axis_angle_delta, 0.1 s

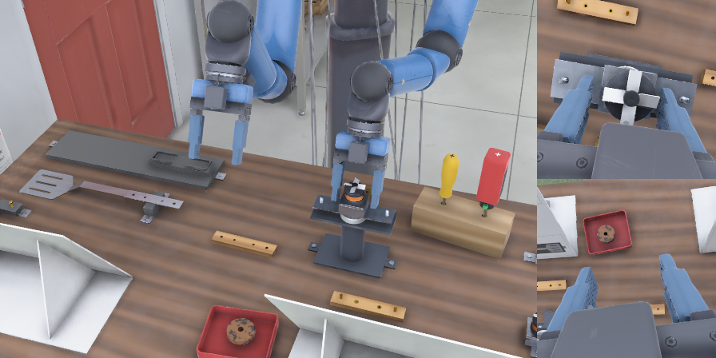R 541 -428 320, 51 -24 -82, -39 -92 3, 66. L 517 -172 155, 39 -21 -89, -48 -88 0, 66. Base. Camera 1454 -437 1009, -77 8 -64, 15 99 -5

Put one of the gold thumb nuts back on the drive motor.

right position: 0.0 0.0 0.0
left position: -2.7 1.6 0.4; rotation: 0.53 0.70 -0.48 4.1
base: 0.0 0.0 0.0
